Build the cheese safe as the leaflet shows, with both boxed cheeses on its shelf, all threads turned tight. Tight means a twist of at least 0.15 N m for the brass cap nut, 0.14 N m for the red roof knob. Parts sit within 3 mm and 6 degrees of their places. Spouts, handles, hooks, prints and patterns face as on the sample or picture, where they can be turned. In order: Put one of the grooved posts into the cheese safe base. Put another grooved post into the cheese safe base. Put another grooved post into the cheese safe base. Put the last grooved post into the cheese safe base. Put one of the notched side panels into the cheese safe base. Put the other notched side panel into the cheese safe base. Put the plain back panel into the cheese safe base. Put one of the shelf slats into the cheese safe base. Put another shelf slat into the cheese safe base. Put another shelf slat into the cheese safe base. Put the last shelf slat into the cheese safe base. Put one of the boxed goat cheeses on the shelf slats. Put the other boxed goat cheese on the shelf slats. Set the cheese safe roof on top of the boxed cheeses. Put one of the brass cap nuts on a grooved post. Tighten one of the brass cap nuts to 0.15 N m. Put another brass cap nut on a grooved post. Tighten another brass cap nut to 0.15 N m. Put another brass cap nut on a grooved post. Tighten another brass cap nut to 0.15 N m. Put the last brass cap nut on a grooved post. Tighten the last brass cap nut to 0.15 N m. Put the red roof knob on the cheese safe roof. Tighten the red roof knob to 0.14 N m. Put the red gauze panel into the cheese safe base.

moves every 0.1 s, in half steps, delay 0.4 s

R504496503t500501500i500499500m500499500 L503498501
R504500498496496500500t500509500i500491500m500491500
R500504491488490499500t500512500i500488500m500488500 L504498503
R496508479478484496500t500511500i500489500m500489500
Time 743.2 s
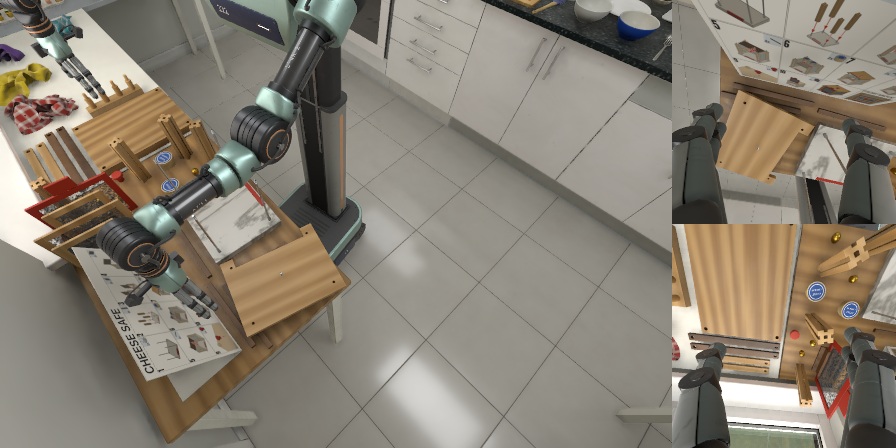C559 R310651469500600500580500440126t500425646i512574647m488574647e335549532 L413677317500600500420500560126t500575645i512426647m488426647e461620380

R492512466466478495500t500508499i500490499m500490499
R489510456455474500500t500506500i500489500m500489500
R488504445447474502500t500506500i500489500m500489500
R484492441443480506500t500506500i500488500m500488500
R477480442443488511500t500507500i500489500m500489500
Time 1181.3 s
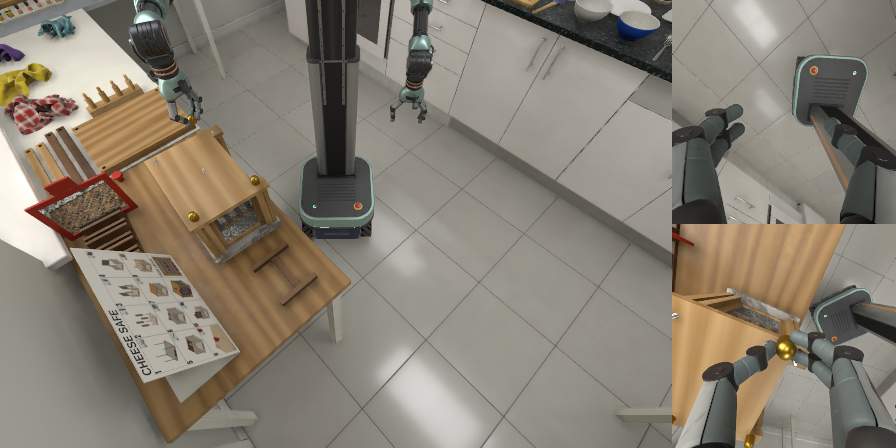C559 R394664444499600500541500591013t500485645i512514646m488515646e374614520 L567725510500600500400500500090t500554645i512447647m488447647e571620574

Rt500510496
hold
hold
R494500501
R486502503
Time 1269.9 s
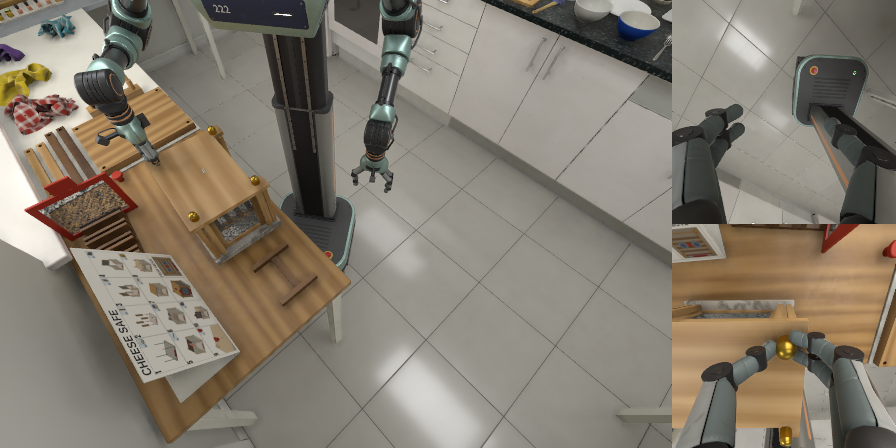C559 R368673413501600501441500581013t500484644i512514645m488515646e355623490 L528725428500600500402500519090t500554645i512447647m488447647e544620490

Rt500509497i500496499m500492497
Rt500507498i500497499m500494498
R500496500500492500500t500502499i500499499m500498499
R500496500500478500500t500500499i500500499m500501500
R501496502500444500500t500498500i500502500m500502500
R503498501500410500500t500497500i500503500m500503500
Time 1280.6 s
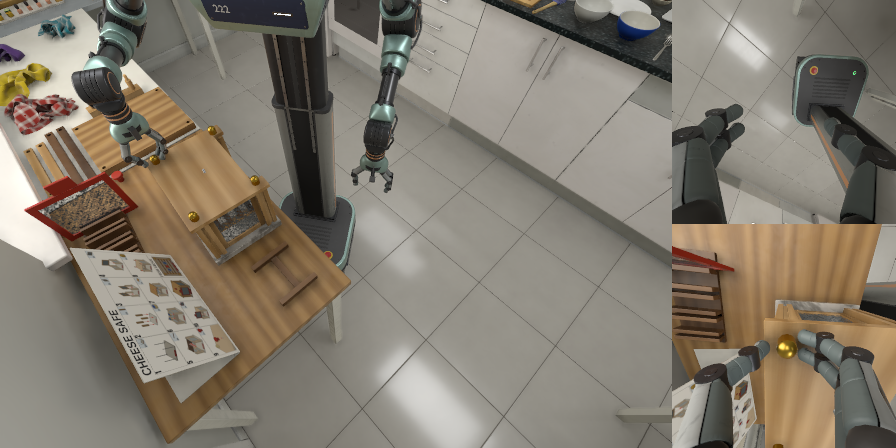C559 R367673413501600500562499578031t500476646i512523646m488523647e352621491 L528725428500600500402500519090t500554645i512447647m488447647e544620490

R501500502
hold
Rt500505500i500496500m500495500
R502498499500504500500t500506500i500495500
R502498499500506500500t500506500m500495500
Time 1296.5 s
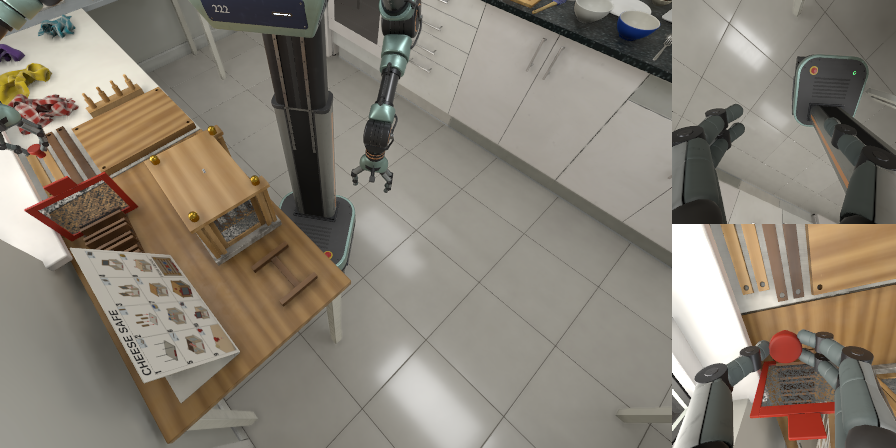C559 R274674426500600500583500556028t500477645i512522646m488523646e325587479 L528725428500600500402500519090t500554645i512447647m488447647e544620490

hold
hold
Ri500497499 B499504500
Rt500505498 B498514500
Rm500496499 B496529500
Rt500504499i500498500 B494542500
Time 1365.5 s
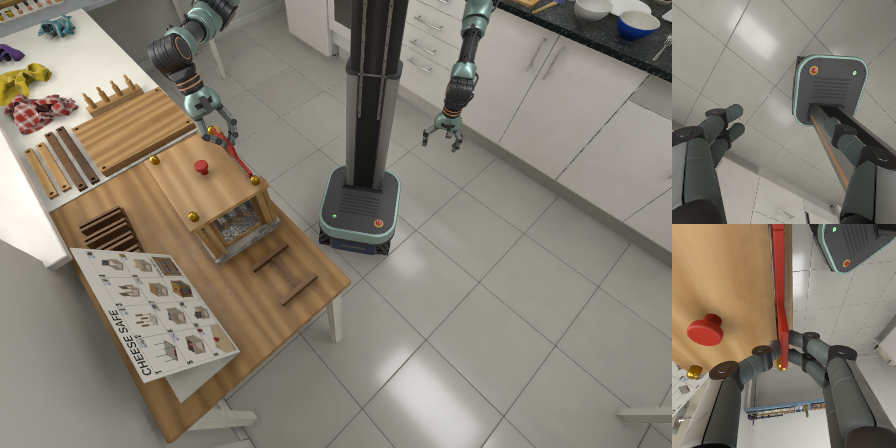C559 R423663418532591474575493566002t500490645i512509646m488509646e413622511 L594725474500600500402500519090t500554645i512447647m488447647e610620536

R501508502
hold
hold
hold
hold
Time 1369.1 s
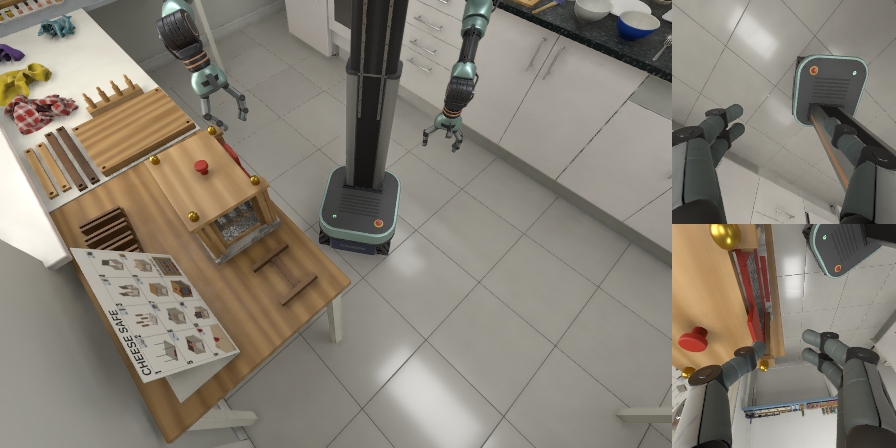C559 R426657433531591474575493566039t500471645i512528646m488528647e397598526 L594725474500600500402500519090t500554645i512447647m488447647e610620536

hold
hold
hold
hold
hold
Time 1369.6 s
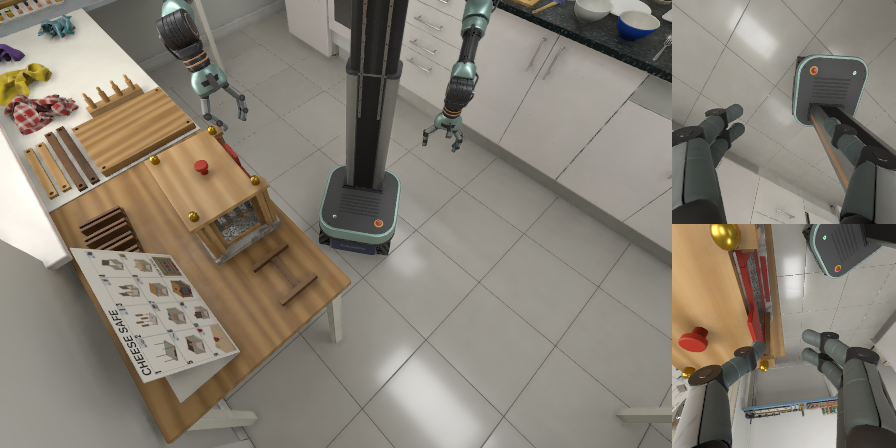C559 R426657433531591474575493566039t500471645i512528646m488528647e397598526 L594725474500600500402500519090t500554645i512447647m488447647e610620536

hold
hold
hold
hold
hold
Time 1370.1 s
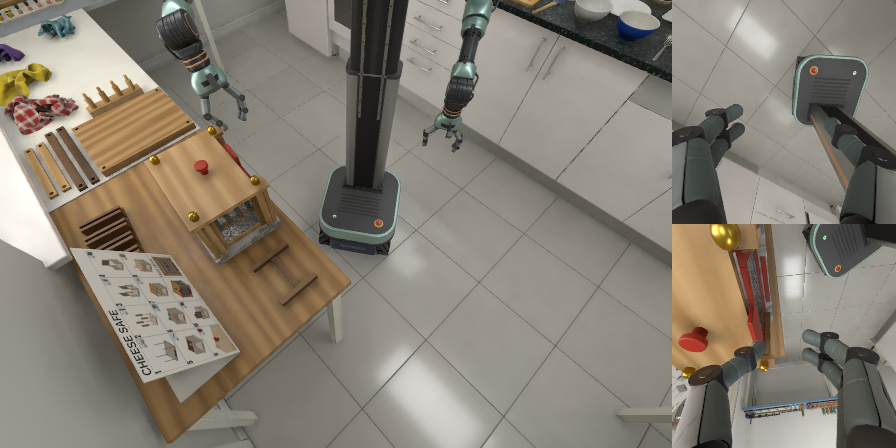C559 R426657433531591474575493566039t500471645i512528646m488528647e397598526 L594725474500600500402500519090t500554645i512447647m488447647e610620536

done
